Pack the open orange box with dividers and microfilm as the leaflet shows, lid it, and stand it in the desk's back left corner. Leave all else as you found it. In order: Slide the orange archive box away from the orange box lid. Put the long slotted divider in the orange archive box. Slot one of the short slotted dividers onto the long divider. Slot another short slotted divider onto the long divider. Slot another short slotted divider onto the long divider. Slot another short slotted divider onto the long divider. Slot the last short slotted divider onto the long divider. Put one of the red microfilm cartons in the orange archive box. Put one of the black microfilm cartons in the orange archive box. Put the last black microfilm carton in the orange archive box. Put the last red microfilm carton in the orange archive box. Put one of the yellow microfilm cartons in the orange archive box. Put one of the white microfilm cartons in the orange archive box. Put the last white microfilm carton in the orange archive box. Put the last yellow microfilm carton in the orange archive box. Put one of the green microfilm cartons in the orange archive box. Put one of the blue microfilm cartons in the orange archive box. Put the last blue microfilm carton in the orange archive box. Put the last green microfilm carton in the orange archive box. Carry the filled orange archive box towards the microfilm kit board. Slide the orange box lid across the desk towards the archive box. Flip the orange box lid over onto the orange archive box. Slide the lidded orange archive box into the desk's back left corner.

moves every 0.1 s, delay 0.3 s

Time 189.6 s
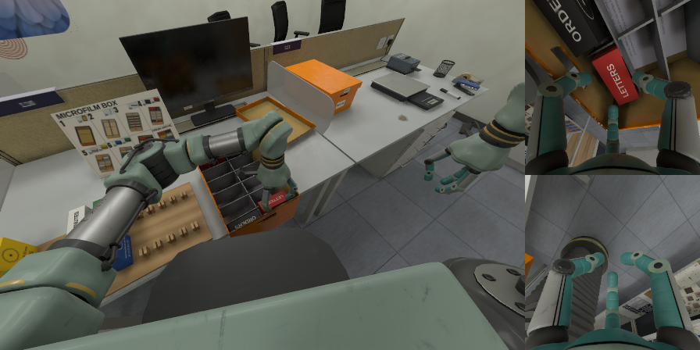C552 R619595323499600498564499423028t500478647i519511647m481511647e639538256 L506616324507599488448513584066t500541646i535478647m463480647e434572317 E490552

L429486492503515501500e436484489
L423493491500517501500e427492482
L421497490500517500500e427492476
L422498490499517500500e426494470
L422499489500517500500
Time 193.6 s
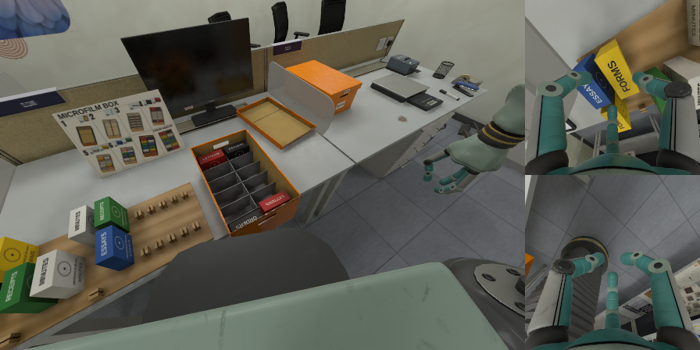C552 R619596324499600498564499423028t500478647i519511647m481511647e640538257 L307615283500600500585500552066t500541646i536479646m465479646e351549229 E490552

hold
hold
L502499500
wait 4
L501508499t500503500i502499500m498499500
L502518500
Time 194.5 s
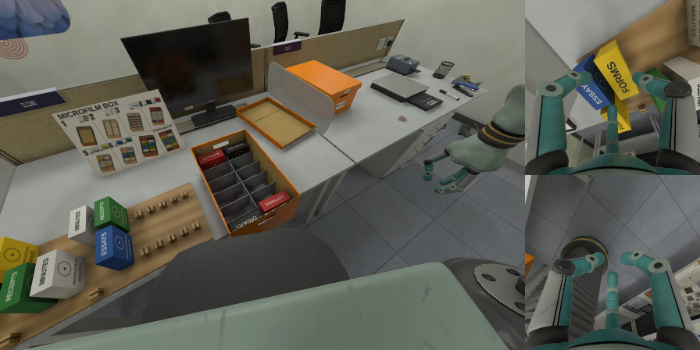C552 R619596324499600498564499423028t500478647i519511647m481511647e640538257 L307615283500600500585500552066t500541646i536479646m465479646e351549229 E490552

L502526500
L502528500501500500500
L501528500
L500526499
L500518499
hold
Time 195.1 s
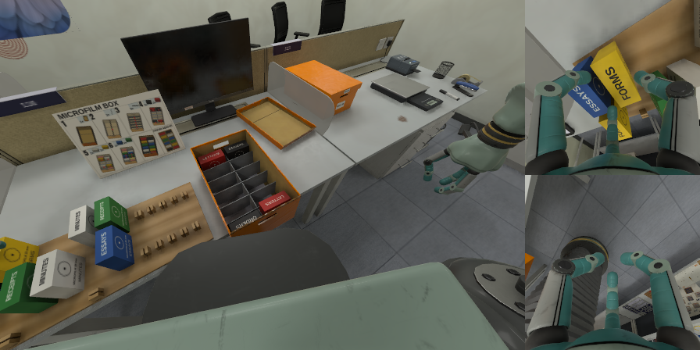C552 R619596324499600498564499423028t500478647i519511647m481511647e640538257 L308621283500600500585500552070t500543646i537478646m463478646e351550230 E490552

hold
L501500499
hold
hold
Lt500496500i497502500m503502500
